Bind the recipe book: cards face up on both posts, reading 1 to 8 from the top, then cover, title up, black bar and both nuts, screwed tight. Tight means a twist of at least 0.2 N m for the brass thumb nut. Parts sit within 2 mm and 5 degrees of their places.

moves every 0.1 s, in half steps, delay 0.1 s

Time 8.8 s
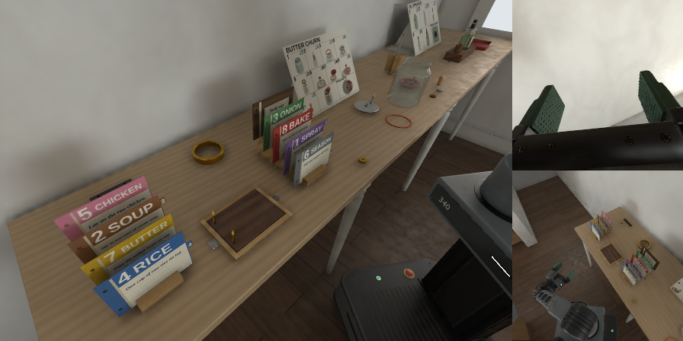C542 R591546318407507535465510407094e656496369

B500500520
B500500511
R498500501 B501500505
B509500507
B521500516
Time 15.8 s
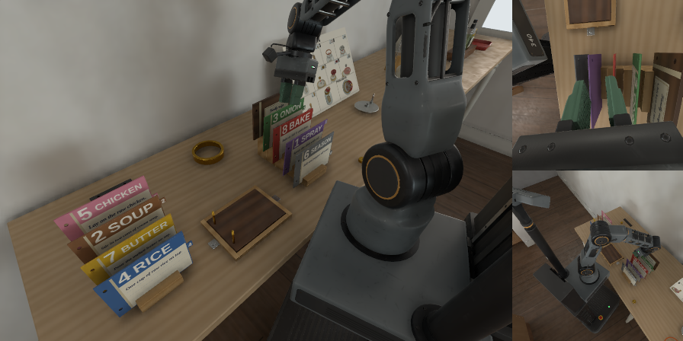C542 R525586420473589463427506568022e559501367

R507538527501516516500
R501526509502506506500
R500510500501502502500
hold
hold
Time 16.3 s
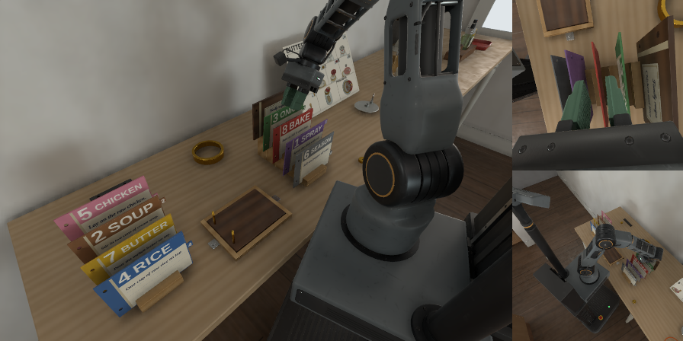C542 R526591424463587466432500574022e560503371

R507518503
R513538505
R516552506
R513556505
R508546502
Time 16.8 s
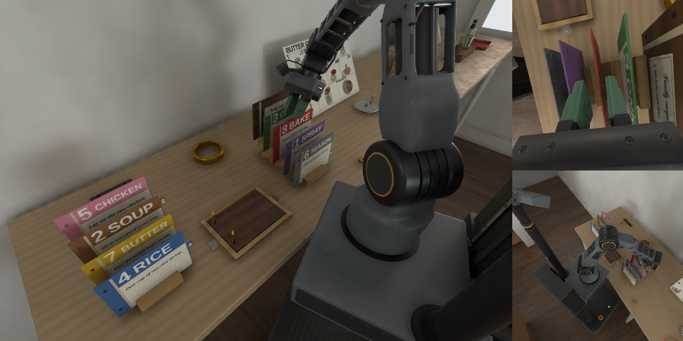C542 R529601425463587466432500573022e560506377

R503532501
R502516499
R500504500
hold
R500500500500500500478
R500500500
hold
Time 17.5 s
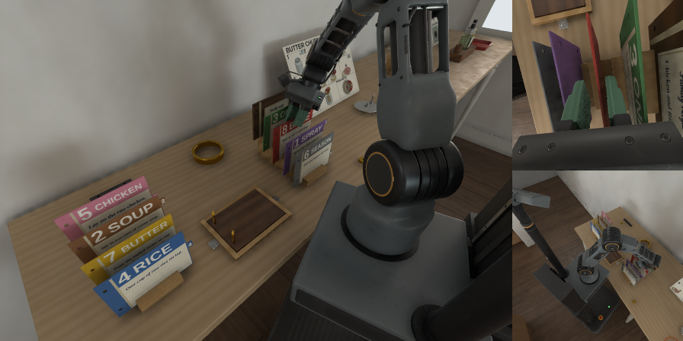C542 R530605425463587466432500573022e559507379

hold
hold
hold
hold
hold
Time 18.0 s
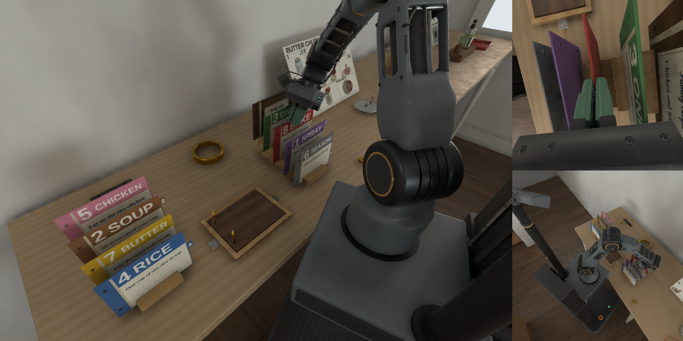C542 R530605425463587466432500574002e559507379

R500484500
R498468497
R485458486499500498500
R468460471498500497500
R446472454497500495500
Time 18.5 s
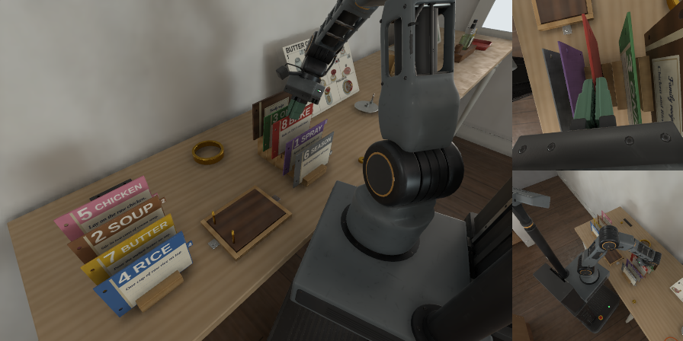C542 R525597421465587466432502574002e559504373

R430484441494502495500
R421492435493502493500
R419498432490502490500
R417500433489502488500
R418502435485502486500
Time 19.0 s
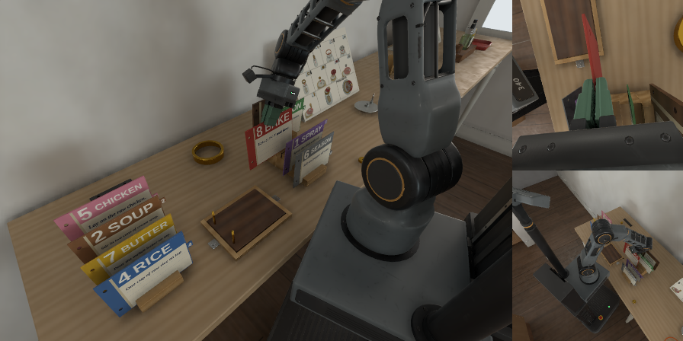C542 R503596403473587459434514574002e552502366

R421504435483502483500
R422506437481504479500
R430514437475506474500
R440522442469506466500
R448528443463506460500
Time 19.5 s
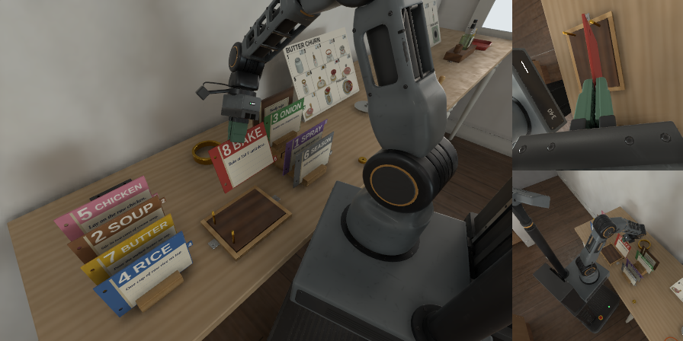C542 R486598388489581443443542571002e538507368

R455532446460506457500
R474538455459506455500
R492544467459508455500
R508548477462508456500
R516552481462506456500
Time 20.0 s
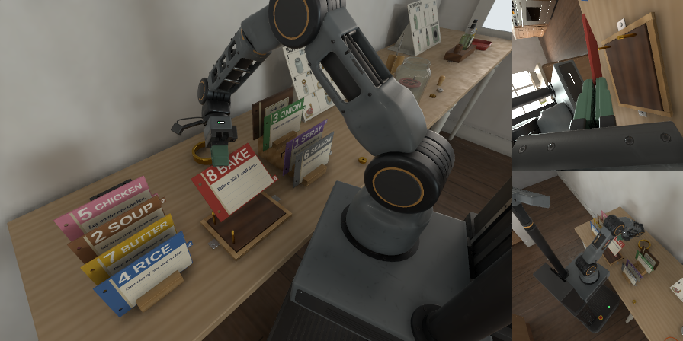C542 R481609377514554417474583549002e520525378

R519552485460506457500
R520550486463506457500
R516542489469506463500
R512530492477504474500
R507516495488502486500
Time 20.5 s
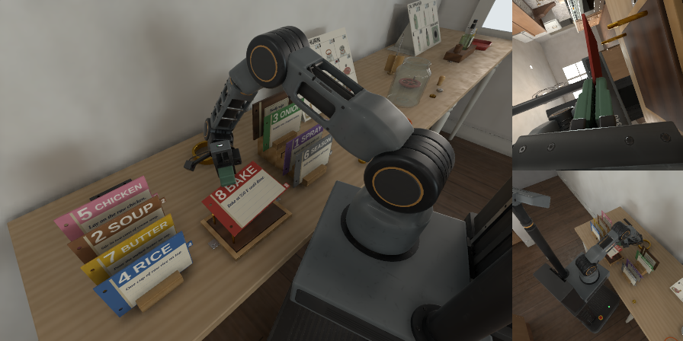C542 R485621374522519404508597521002e512545387

hold
hold
R500506500500502500500
R500512500
R501516502
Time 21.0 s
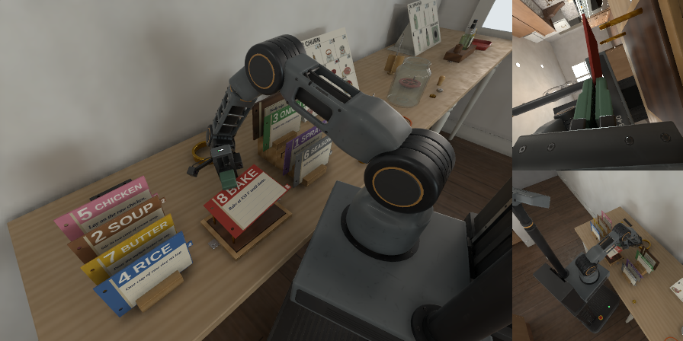C542 R485623374522517404511598519002e512547387

R501522502
R500526500498502501500
R500530500498500504500
R500534500499500506500
R500534500500500507500
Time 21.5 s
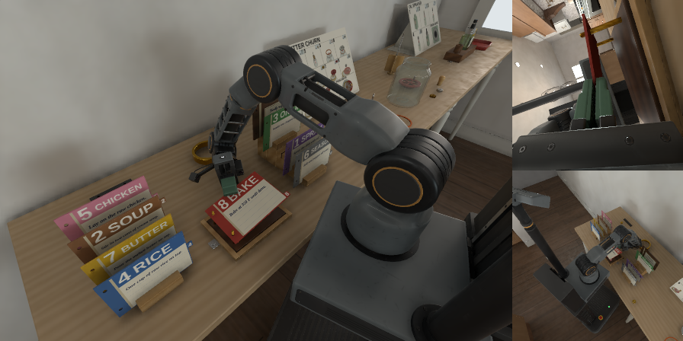C542 R485630374521516404508598518002e511554389

R500530500500500507500
R502524499499500506510
R502512499498500504507
hold
R500500500
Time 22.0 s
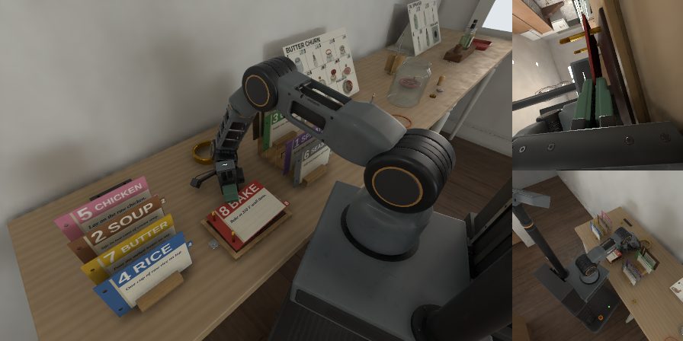C542 R485635374520516403504598517004e510558390

hold
hold
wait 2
R487508514511492509500
R478518525521484520500
R487514531516482516500
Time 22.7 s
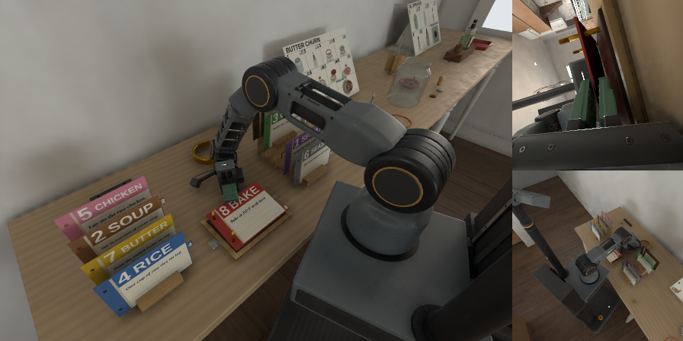C542 R484637376523523405498597523008e509558389

R504504531506480505500
R522500538503478505500
R528498541507476510500
R516482530510484515500
R495460511513494518513
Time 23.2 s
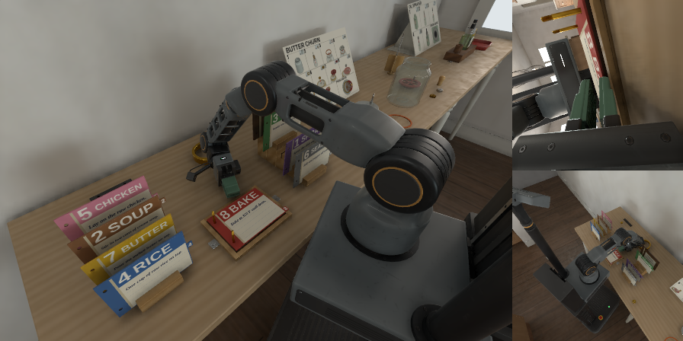C542 R487636386538534414482594530008e510558390

R487436492516500523500
R488418479521502527500
R492408471523502530500
R493404466522502531500
R490408458523502533500
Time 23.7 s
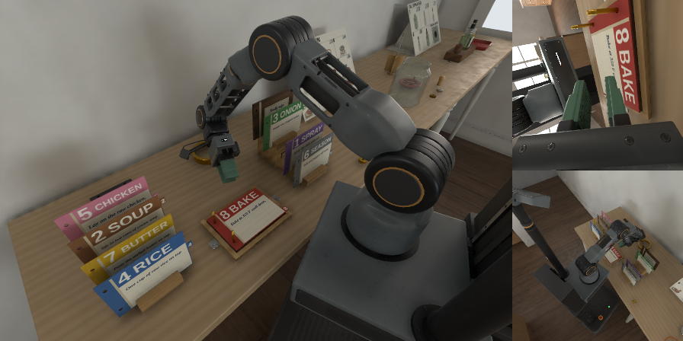C542 R484617381527556422462581545021e518528379

R485418450523504533500
R471436437524504535500
R460452425527502535500
R450464418528502537500
R444472415525502536500
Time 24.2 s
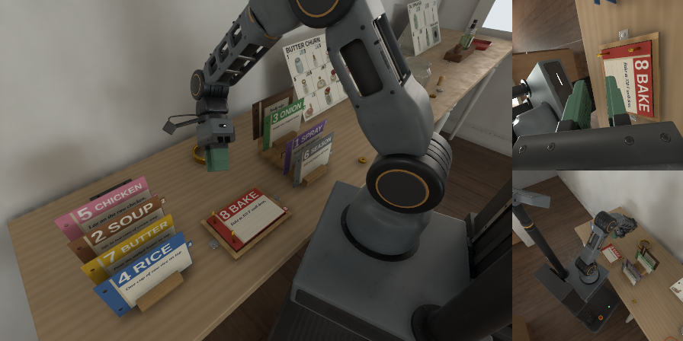C542 R476599362500580440440548564021e532506359

R434486419523502533500
R425496423519502528500
R418504428517504525500
R415506427515504526500
R415508427515502526500
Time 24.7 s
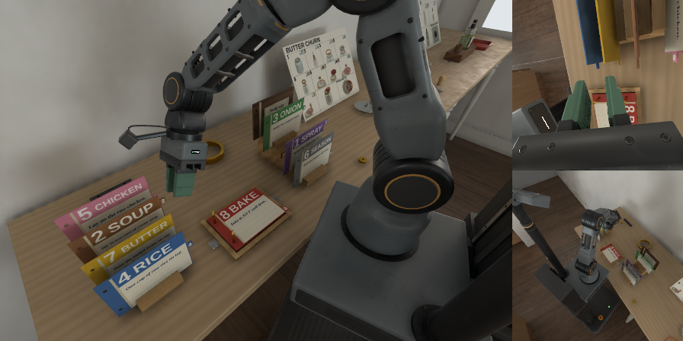C542 R455598341477587456433518572021e532504347

R419508432516502523500
R431508443513502518500
R449506458509502513500
R471504476506500508500
R490502492
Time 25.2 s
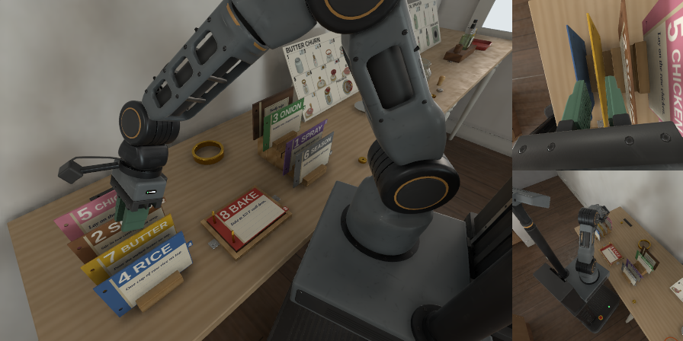C542 R440599328464587466432501573021e526507340

R498500501
hold
R500504500
R495516496
R492528491500502500500
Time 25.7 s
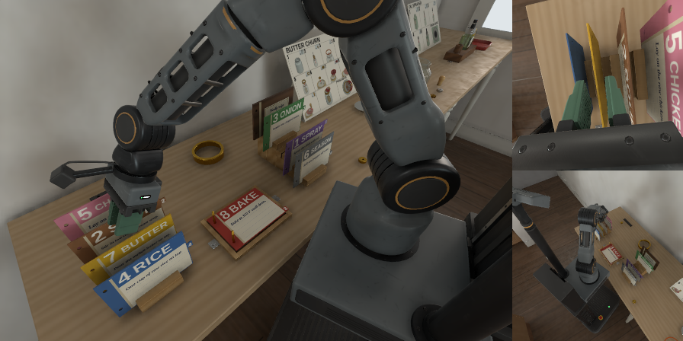C542 R440600328463587466432500573021e525507340

R490540490
R494544492
R495538496
R499526498
R500512500
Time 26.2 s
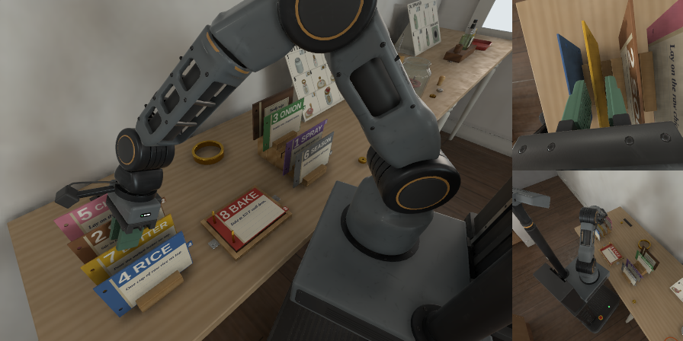C542 R438610326463587467432500574021e519511340

hold
R501500502
R501500502498500501478
hold
hold
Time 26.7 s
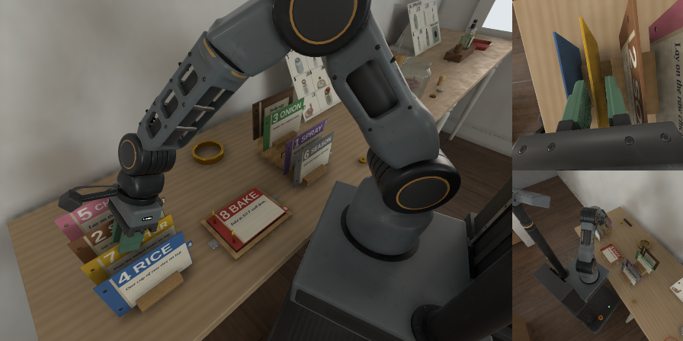C542 R438611326463586466433500574018e519511340

hold
hold
hold
hold
hold
R500484500
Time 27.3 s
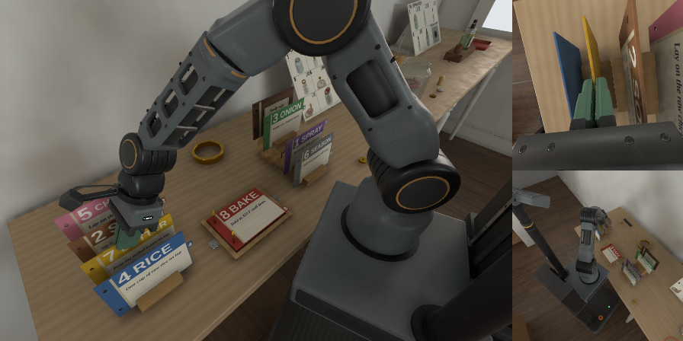C542 R438611326463586466433500574002e519511340

R504466502
R515454514499500498500
R530452530498500497500
R546456549497500495500
R560466563495502493500
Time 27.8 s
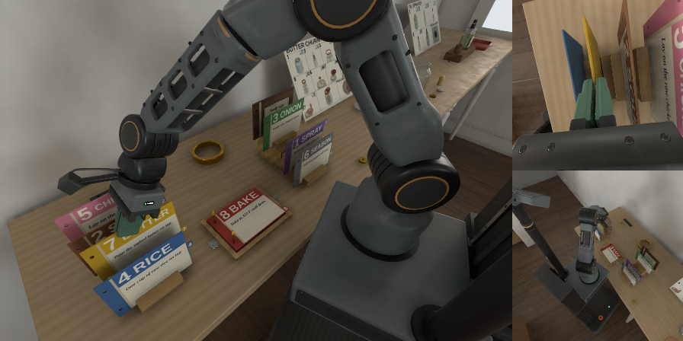C542 R444600332464587465433502574002e528505342

R567476573493502490500
R570486576492502488500
R571496578488502486500
R571500578487502485500
R568504577485502481500
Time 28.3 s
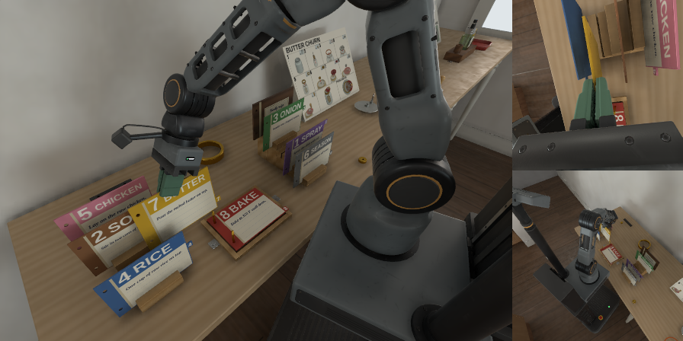C542 R463596352472586457435516574002e538501349

R566508574482502478500
R559514568475502471500
R551520560469504463500
R544526552465506456500
R541530545461506454500
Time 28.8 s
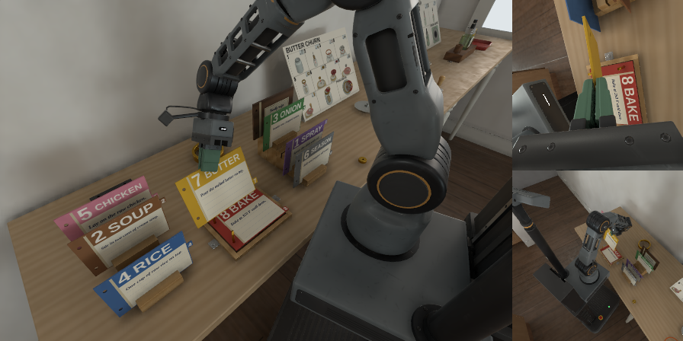C542 R477599368492579440445547569002e533507362

R533536533461506454500
R524542520461506454500
R515548507461506454500
R508552502460506457500
R506554498462506456500
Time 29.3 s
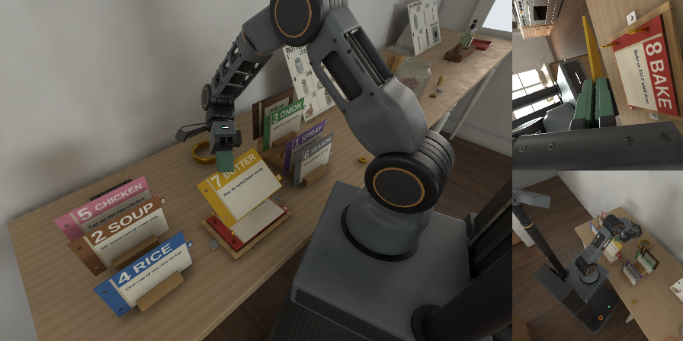C542 R484610374516549415479586546002e519528379

R506552498463506457500
R504542499469506466500
R504530499477506474500
R502516499488502486500
hold
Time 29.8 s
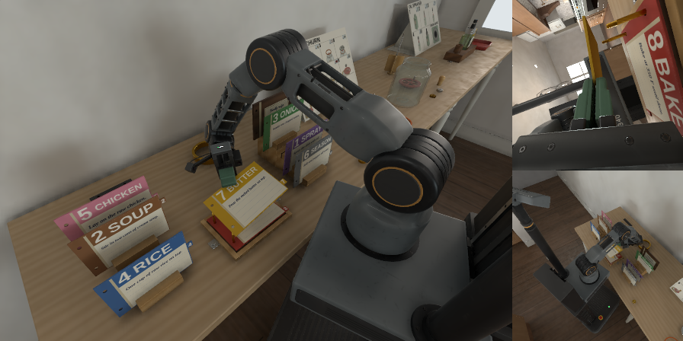C542 R485621374522517404510598520002e512547387

hold
hold
R500504500500502500500
R500512500
R500518500500502500500
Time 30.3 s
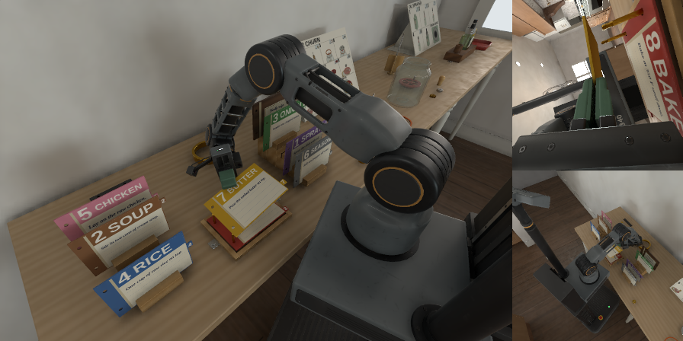C542 R485622374522516404510598519002e512548387

R499522498
R500526500499500503500
R500530500499500506500
R500534500498500508500
R501536502497500509500
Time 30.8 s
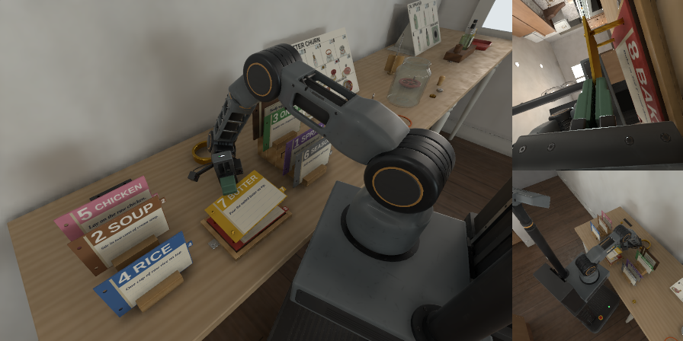C542 R485630374521516403507598518002e510554389

R501530502495500511500
R502524499496500508510
R500514500498498504507
R500504500
hold
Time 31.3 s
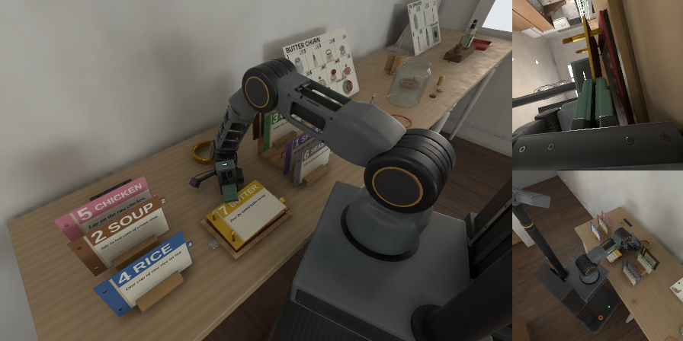C542 R485635374520515403501599515007e510559390

hold
hold
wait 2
R488506511510494510500
R480512524517486517500
R488508528514482513500
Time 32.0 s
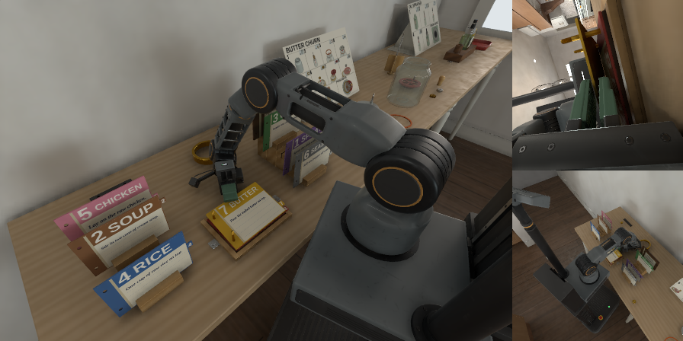C542 R483636376523520405495598520008e509559389

R506504530506480505500
R523500537506478508500
R530496543508476512500
R516482530512484514500
R500466510514496517513
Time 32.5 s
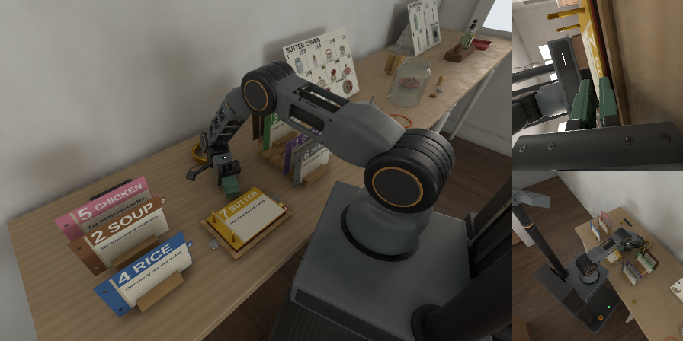C542 R487636385538531413482595526008e510558390

R500444493518500526500
R507430483522502531500
R515420475526504533500
R521416471528504537500
R529420472527504535500
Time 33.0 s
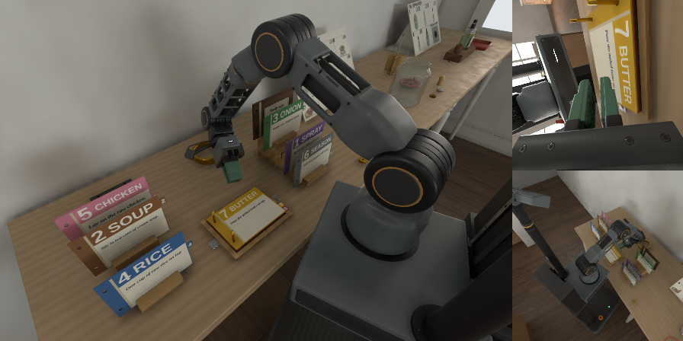C542 R489619382525557422459580544020e520526380

R540426480526504533500
R554446497523502530500
R571464514519502528500
R584478527517502525500
R590484532519504524500
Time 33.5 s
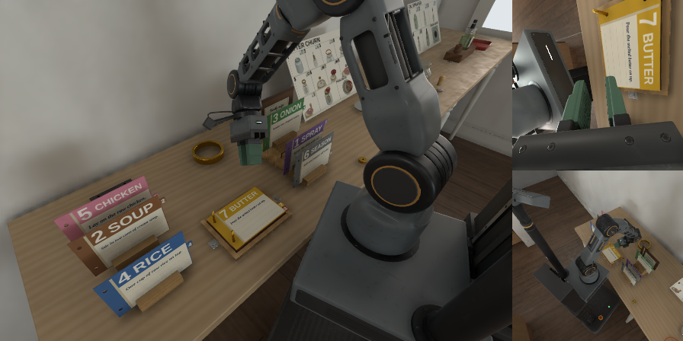C542 R506604381501578438439550562021e543505367

R590488535519502524500
R591492539519502524500
R584498551519502524500
R578504560520502525500
R575508570521502527500
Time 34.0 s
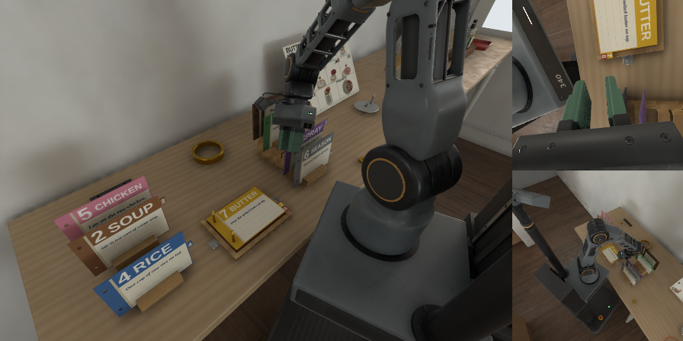C542 R527602391482586452433525570021e559499361

R568510570520504525500
R555510559518502522500
R540508543513502515500
R520504525507502507500
R507502510504500502500
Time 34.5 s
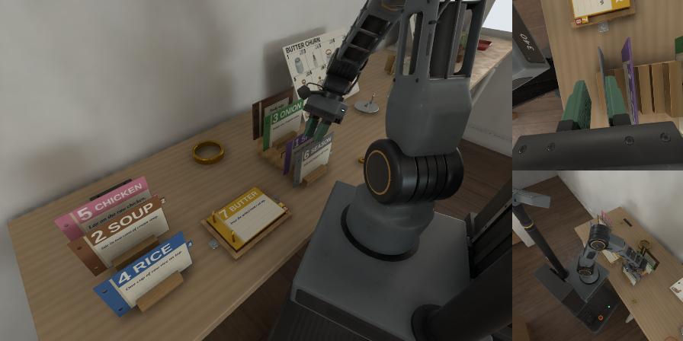C542 R542604406464587466432501574021e565500366

hold
hold
R503514505
R508530509
R510542510
